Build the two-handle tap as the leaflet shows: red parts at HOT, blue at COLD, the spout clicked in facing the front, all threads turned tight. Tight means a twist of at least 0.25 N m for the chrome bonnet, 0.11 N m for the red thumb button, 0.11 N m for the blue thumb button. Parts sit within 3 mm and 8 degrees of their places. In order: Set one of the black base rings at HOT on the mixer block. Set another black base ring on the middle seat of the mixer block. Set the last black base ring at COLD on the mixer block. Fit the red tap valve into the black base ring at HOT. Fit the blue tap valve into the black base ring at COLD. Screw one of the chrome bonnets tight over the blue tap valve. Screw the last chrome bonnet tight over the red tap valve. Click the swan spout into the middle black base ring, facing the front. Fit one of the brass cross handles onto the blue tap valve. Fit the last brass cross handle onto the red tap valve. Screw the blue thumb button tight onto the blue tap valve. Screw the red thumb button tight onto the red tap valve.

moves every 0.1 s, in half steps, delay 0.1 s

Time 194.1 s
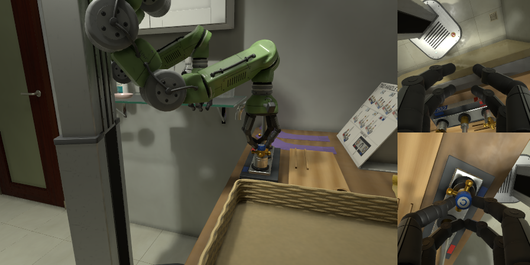C514 R547554432500600500400500500019t518483646i518518646m482507642r482494642e479510401 L501535492500600500564500577024t518520647i518480647m482480647r482520647e429500497

R515498491500620500500
R512500488500620500500
R509500484500620500500
R505498483500618500500
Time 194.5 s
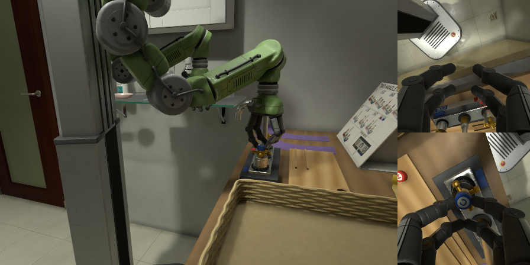C514 R550554430500600500436500577019t518482646i518518646m482507642r482494642e482513402 L501535492500600500564500577024t518520647i518480647m482480647r482520647e429500497

R501500482500618500500
R497500482500620500500
R495500483500620500500
R491500483500620500500
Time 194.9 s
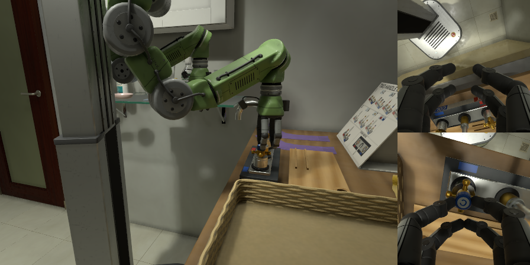C514 R551554426500600500519500598019t518482646i518518646m482507642r482494642e482515401 L501535492500600500564500577024t518520647i518480647m482480647r482520647e429500497

R487500486498620500500
R484500489498618500500e489502494
R482500493500618500500e484498493
R481500495500620500500e482498493
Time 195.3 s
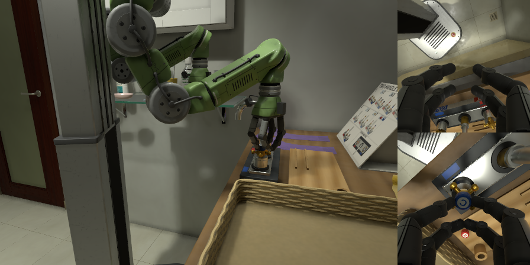C514 R549554423500600500582500558019t518482646i518517646m482507642r482494642e480517400 L501535492500600500564500577024t518520647i518480647m482480647r482520647e429500497

R480500500500618500500e487504494
R482500503500600500500e487506496
R487500504500576500500
R492500503500544500500
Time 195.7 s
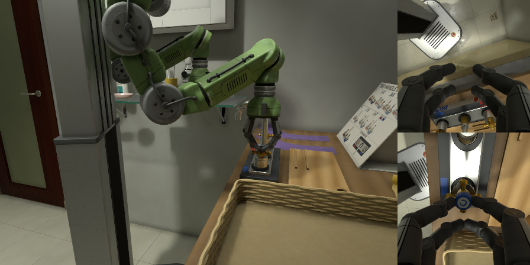C514 R545554423500600500595500468019t518482646i518518646m482507642r482494642e477518399 L501535492500600500564500577024t518520647i518480647m482480647r482520647e429500497

hold
hold
hold
R500500498500494500500t500505498i500492497m500498499r500502499
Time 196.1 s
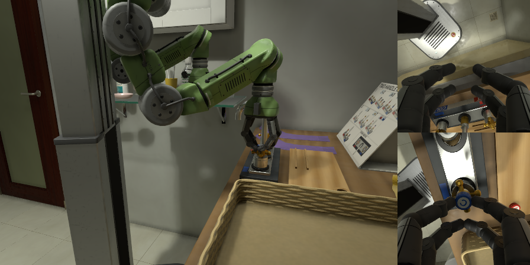C514 R544554423500600500587500451019t518482646i518518646m482507642r482494642e476518399 L501535492500600500564500577024t518520647i518480647m482480647r482520647e429500497

R502500498500484500500t500501500i500499500m500499500r500501500
R504500497500464500500t500499500i500501500m500501500r500499500
R508500497500442500500t500499500i500502500m500502500r500498500
R512500498500416500500t500498500i500502500m500503500r500497500
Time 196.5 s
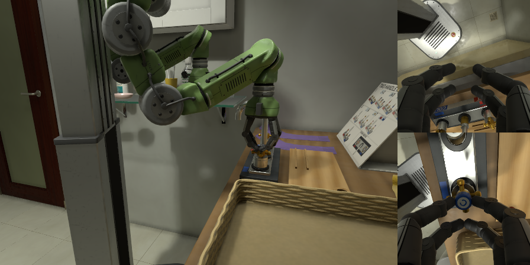C514 R545554423500600500593500463022t518481646i518519646m482507643r482493643e477518399 L501535492500600500564500577024t518520647i518480647m482480647r482520647e429500497

R516498499500398500500t500497500i500502500m500503500r500497500
R516498501500390500500t500497500i500503500m500504500r500496500
R515498505500388500500i500502500m500508502r500491502
R514498508500386500500m500510503r500490503
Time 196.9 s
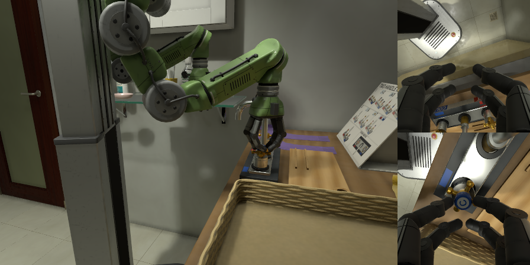C514 R548554423500600500598500521027t518478646i518521646m482510643r482490643e479516400 L501535492500600500564500577024t518520647i518480647m482480647r482520647e429500497

R510498512500388500500m500509503r500491503
R509498515500388500500m500506502r500494502
R505500515502388500500m500504501r500496501
R501500516502388500500i500501500
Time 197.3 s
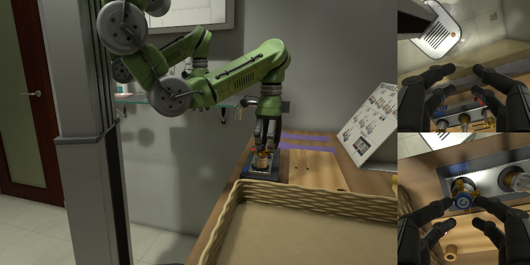C514 R551554425499600499541501591029t518477646i518523646m482521646r482479646e482513401 L501535492500600500564500577024t518520647i518480647m482480647r482520647e429500497

R497498517500388500500
R495498517500388498500
R491500516500386500500
R488498512500388500500
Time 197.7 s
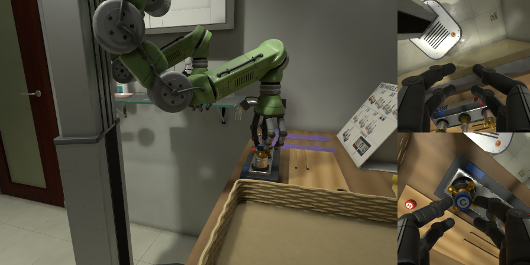C514 R551554429500600499460500592030t518477646i518524647m482523646r482477646e482511402 L501535492500600500564500577024t518520647i518480647m482480647r482520647e429500497

R486498511502388500500
R483498507502388500500
R482500503500388500500
R482500499500388500500
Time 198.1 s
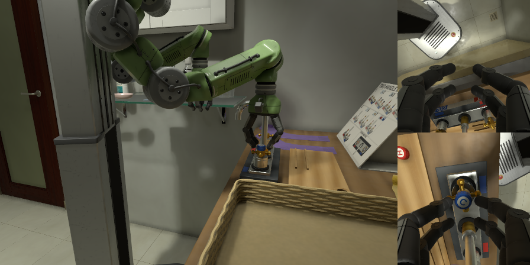C514 R548554432500600500405500532030t518477646i518524647m482523646r482477646e479508401 L501535492500600500564500577024t518520647i518480647m482480647r482520647e429500497

R481500497500388500500
R483498495500386500500
R482498491500386500500
R486500488500388500500
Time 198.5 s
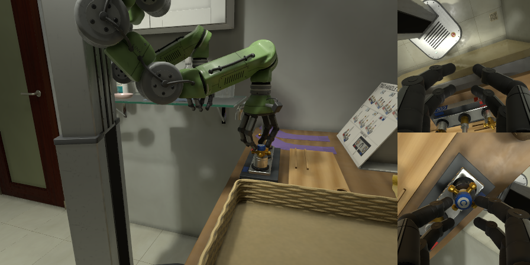C514 R544554431500600500413500452030t518477646i518524647m482523646r482477646e476505400 L501535492500600500564500577024t518520647i518480647m482480647r482520647e429500497

R489500484500388500500
R493500483500388500500
R495500483500388500500
R499500482500388500500
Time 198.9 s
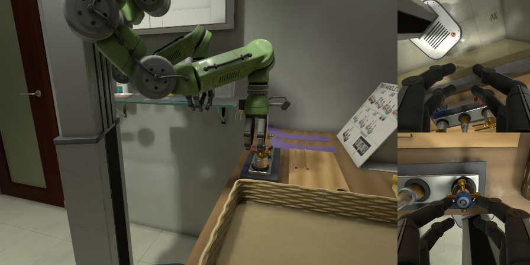C514 R542554428500600500477500403030t518477646i518524647m482523646r482477646e472502398 L501535492500600500564500577024t518520647i518480647m482480647r482520647e429500497

R503498483500390500500
R506498487500406500500
R504500489500428500500e500478500 Le500502500
R501500494500458500500
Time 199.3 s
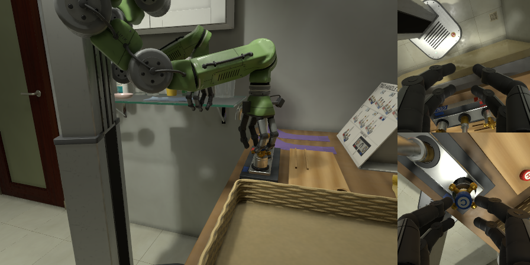C514 R543554425500600500552500414030t518477646i518524647m482523646r482477646e471499397 L501535492500600500564500577024t518520647i518480647m482480647r482520647e429500497

R500500498
hold
hold
R498498500500508500500t501502500i500497500m500498500r500502500
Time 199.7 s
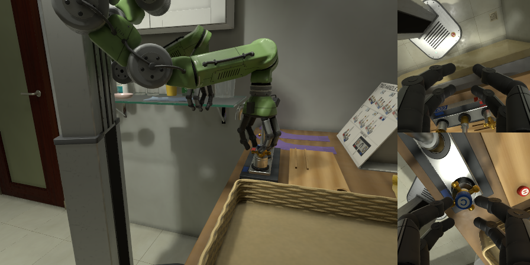C514 R543554424500600500567500426030t518477646i518524647m482523646r482477646e471496397 L501535492500600500564500577024t518520647i518480647m482480647r482520647e429500497

R498498500500518500500t501508500i500492500m500493500r500508500
R497500505500538500500t500501500i500498500m500499500r500501500
R495500509500562500500t500504499i500493498m500493498r500507498
R494500513500590500500t500508497i500488496m500489496r500511496
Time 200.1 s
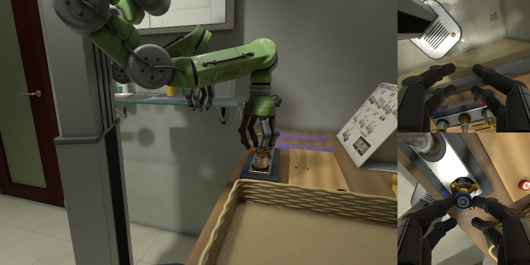C514 R543554425500600500555500416023t519481647i518520647m482519646r482482646e471497397 L501535492500600500564500577024t518520647i518480647m482480647r482520647e429500497

R495500517500610500500t500511496i500485494m500485495r500515495
R499500518500618500500m500490496r500510496
R503500518500620500500t500511496i500484494m500493497r500507497
R507498517500620500500m500495499r500504499
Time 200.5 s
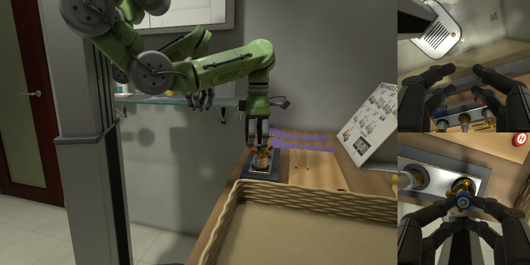C514 R542554428500600500483500401019t518482646i518518646m482507642r482493642e472501398 L501535492500600500564500577024t518520647i518480647m482480647r482520647e429500497

R511498514500620500500r500504499
R514500512500620500500m500496499
R516500507500620500500
R517498503500620500500
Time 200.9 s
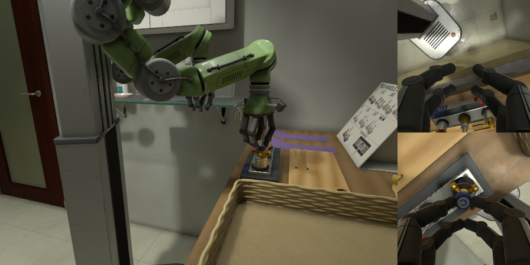C514 R544554431500600500413500450019t518482646i518518646m482506642r482494642e475504399 L501535492500600500564500577024t518520647i518480647m482480647r482520647e429500497

R518500499500620500500
R517500495500620500500
R517498491500618500500
R514500489500620500500
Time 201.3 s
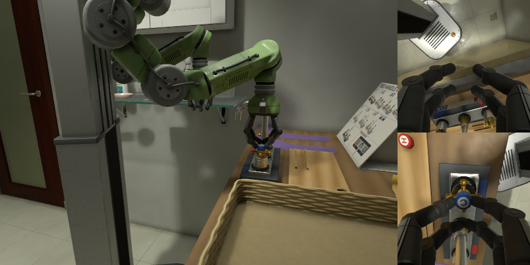C514 R548554431500600500407500536019t518482646i518518646m482506642r482494642e479508401 L501535492500600500564500577024t518520647i518480647m482480647r482520647e429500497

R512500486498620500500
R507500482498620500500
R503500481500618500500
R501500482500620500500
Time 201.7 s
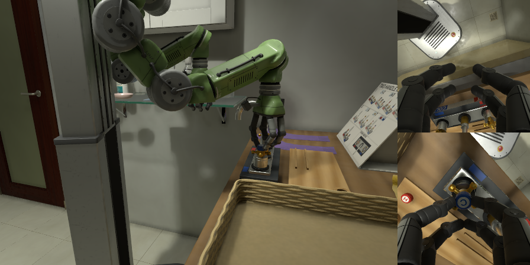C514 R551554429500600500468500595019t518483646i518518646m482506642r482494642e482510401 L501535492500600500564500577024t518520647i518480647m482480647r482520647e429500497

R497500480500620500500
R491500483500620500500
R487500484500620500500
R485500486500620500500
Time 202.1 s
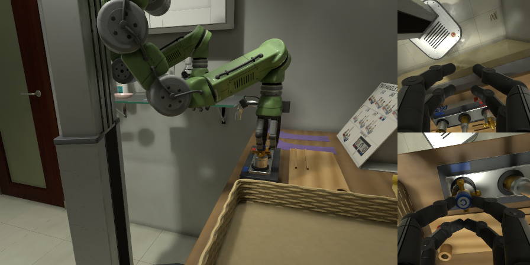C514 R550554425500600500553500585019t518482646i518517646m482506642r482494642e481513401 L501535492500600500564500577024t518520647i518480647m482480647r482520647e429500497

R484500491500620500500
R481500495500620500500
R481500497500616500500
R484500501500600500500
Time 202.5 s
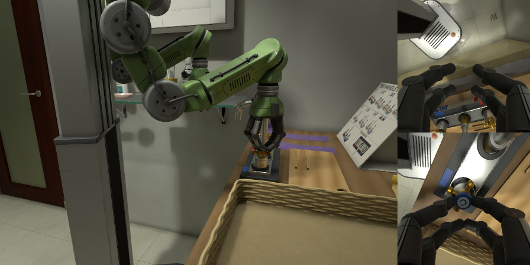C514 R547554423500600500599500512019t518482646i518517646m482506642r482494642e478516399 L501535492500600500564500577024t518520647i518480647m482480647r482520647e429500497

R488500502500576500500
R492500501500544500500
hold
hold
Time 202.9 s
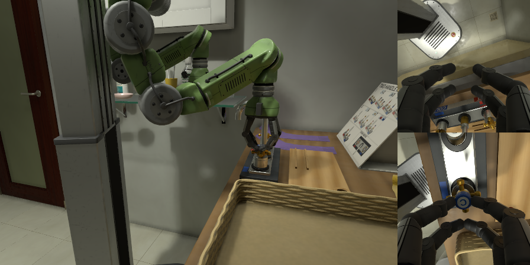C514 R545554423500600500590500457019t518482646i518517646m482506642r482494642e476518399 L501535492500600500564500577024t518520647i518480647m482480647r482520647e429500497

R500500500500500502500
hold
hold
R500500498498494498500t500509497i500488496m500497499r500503499
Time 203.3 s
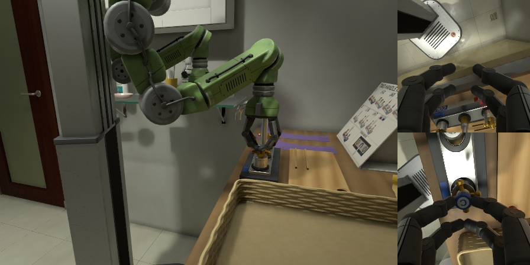C514 R545554423500600501590501456019t518482646i518517646m482506642r482494642e476518399 L501535492500600500564500577024t518520647i518480647m482480647r482520647e429500497

R500500498498484498500t500503499i500496499m500499500r500501500
R504500497500464500500t500499500i500501500m500501500r500499500
R508500497500442500500i500501500m500501500r500499500
R512500498500418500500t500498500i500501500m500502500r500498500
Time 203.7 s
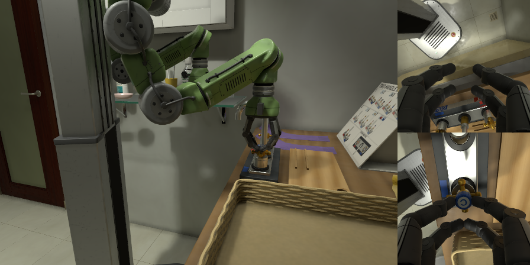C514 R545554423500600500595500469021t518481646i518519646m482507643r482493643e477517399 L501535492500600500564500577024t518520647i518480647m482480647r482520647e429500497

R516500499500398500500t500498500i500502500m500503500r500497500
R515498503500390500500t500496500i500503500m500504500r500496500
R513498506500388500500
R512498510500390500500t500499500i500501500m500508502r500492502
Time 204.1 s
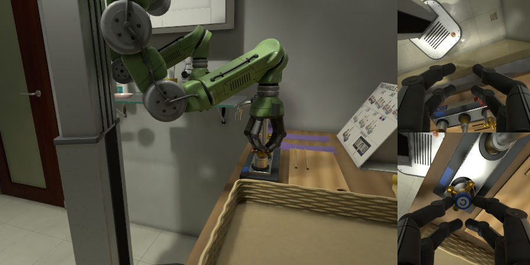C514 R548554423500600500593500537027t518478646i518521646m482510643r482490643e479516400 L501535491500600500564500577024t518520647i518480647m482480647r482520647e429500497

R512500512500390500500i500501500m500510503r500491503
R509500515500388498500m500509503r500491503
R503498516502388500500m500506502r500494502
R499498516502388500500t500499500m500504501r500496501
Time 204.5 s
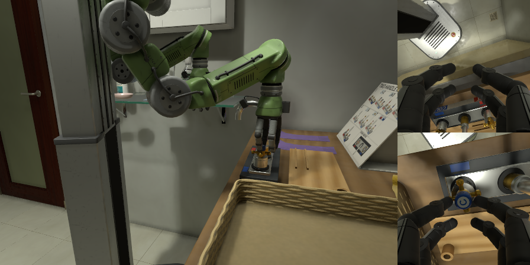C514 R551554425500600500536500593029t518477646i518523646m482519645r482481646e481513401 L501535492500600500564500577024t518520647i518480647m482480647r482520647e429500497

R499498516500388500500
R493500516500390500500
R490500514500390500500
R488500512500390500500
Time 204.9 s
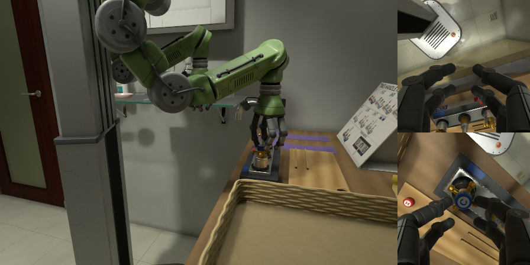C514 R551554429500600500456500590030t518476646i518523646m482523646r482477646e482511401 L501535492500600500564500577024t518520647i518480647m482480647r482520647e429500497

R486498511500388500500
R483498507502388500500
R482500503502388500500
R482500499500390500500
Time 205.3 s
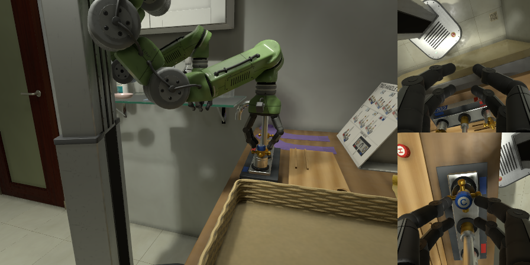C514 R548554432499600500404499529031t518476646i518523646m482523646r482477646e479508401 L501535492500600500564500577024t518520647i518480647m482480647r482520647e429500497

R481500497500388500500
R483498495500388500500
R484500491500388500500
R486500488502390500500
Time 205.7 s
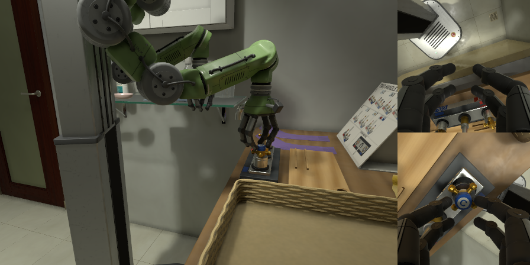C514 R544554431499600500414499449031t518476646i518523646m482523646r482477646e476506400 L501535492500600500564500577024t518520647i518480647m482480647r482520647e429500497

R489500486500392500500
R493498485500406500500
R496498489500428500500
R497500492500460500500
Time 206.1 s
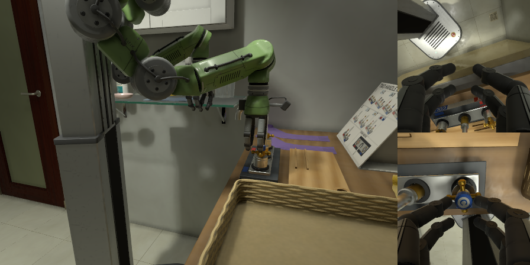C514 R542554428499600500474500404031t518476646i518523646m482523646r482477646e473503398 L501535492500600500564500577024t518520647i518480647m482480647r482520647e429500497

hold
R500500500500498500500
hold
Rt500502500i500498500m500498500r500502500
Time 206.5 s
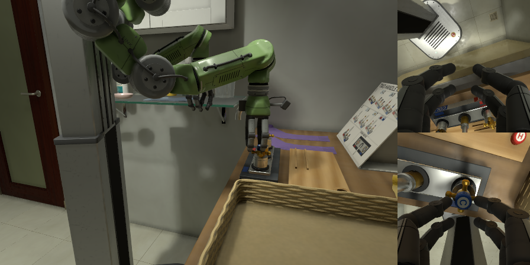C514 R542554428500600500491500400031t518476646i518523646m482523646r482477646e472502398 L501535492500600500564500577024t518520647i518480647m482480647r482520647e429500497

R498500500500508500500t500508500i500492500m500492500r500508500
R498500502502518498500t500503500i500498500m500498500r500501500
R501498506502538498500t500505499i500492498m500491498r500509498
R502498510500560500500t500511495i500482493m500483493r500517493
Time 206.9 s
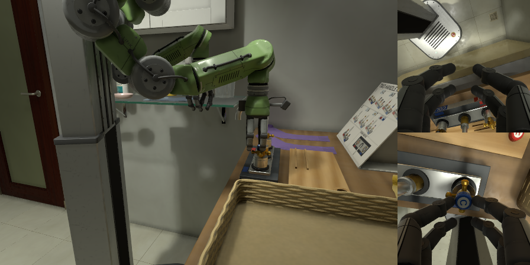C514 R542554428500600500482500402023t518480646i518520647m482519646r482481646e472503398 L501535492500600500564500577024t518520647i518480647m482480647r482520647e429500497

R506500513500588500500t500518492i500473488m500475488r500526488
R511500514500606500500t500516493m500481491r500519491
R512498512500616500500t500517493i500473488r500514494
R516498509500618500500m500487494
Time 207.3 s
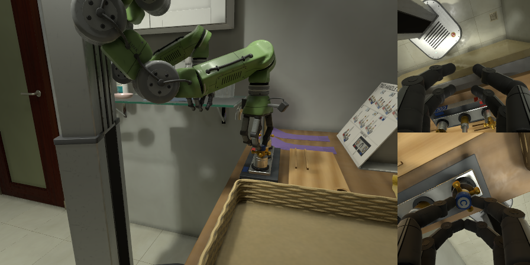C514 R544554431500600500425500434018t518483645i518517646m482506641r482495641e474505399 L501535491500600500564500577024t518520647i518480647m482480647r482520647e429500497

R518500507500618500500i500474488
R519500503500618500500r500513493
R518500497500616500500
R517500495500616500500
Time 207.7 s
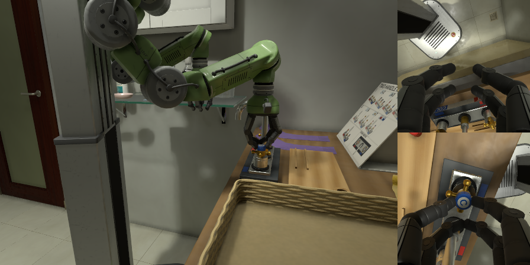C514 R547554432500600500401500516018t518483645i518517646m482506642r482495642e479508401 L501535492500600500564500577024t518520647i518480647m482480647r482520647e429500497

R515498491500616500500
R512498488500616500500
R509500484500618500500
R507500482500618500500
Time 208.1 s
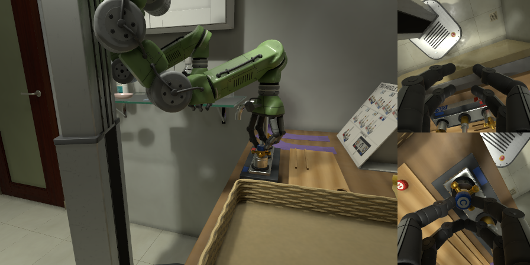C514 R550554430500600500447500585018t518483645i518517646m482506642r482495642e481511402 L501535492500600500564500577024t518520647i518480647m482480647r482520647e429500497

R503500481498618500500
R499500482498614500500
R497500484500598500500
R496500489500578500500
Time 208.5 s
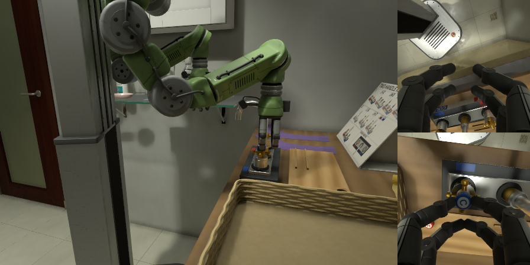C514 R551554426500600500520500598018t518483645i518517646m482506642r482495642e482513401 L501535492500600500564500577024t518520647i518480647m482480647r482520647e429500497

R494500491500562500500
R495500493500550500500
R495500495498544500500
R495500495498542500500
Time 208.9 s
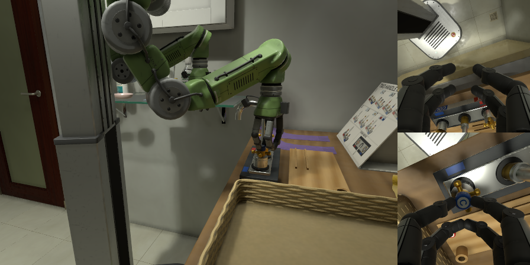C514 R550554424500600500566500575018t518483646i518517646m482506642r482495642e481515400 L501535492500600500564500577024t518520647i518480647m482480647r482520647e429500497

R495500495500542500500
R493500495500542500500
R493500495500542500500
R491500497500544500500
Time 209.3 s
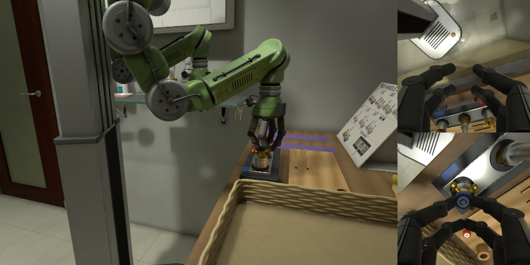C514 R549554423500600500584500555018t517482646i518517646m482506642r482495642e480516400 L501535492500600500564500577024t518520647i518480647m482480647r482520647e429500497

R492500499500544500500
R490500502500540500500
R493498505500524500500
hold
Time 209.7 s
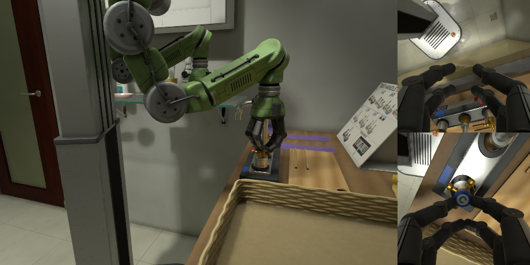C514 R548555422500600500597500524017t517483645i518516646m482506642r482495642e479516400 L501535491500600500564500577024t518520647i518480647m482480647r482520647e430500497

Ri499475488
Ri499475488
R495500507502502500500i498475488e504512499
R492500510502516500500i498475488e500510500
